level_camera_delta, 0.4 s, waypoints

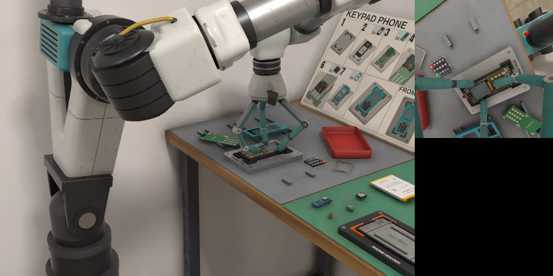R 134 537 1156, 4 100 0, -89 4 45, 45, tips 0 -29 167, 25 14 167, -25 14 167. Camera 537, 0 39 92, 100 1 0

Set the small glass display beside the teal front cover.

R500500500500500500473t500513500i489493500m511493500
